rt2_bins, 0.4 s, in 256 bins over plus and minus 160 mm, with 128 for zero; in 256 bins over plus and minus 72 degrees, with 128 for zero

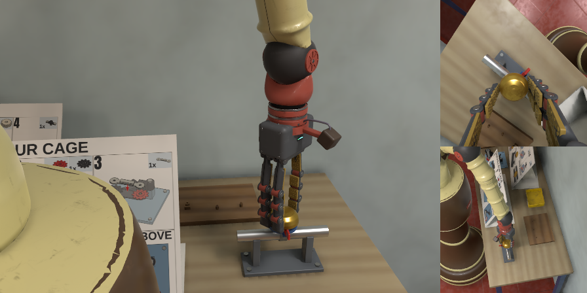R 504 -168 120, 1 0 -100, -95 33 -1, 56. Camera -101 -314 516, 84 37 -40, 40 -92 -2

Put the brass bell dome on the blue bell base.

0 127 128 127 129 128 65 158
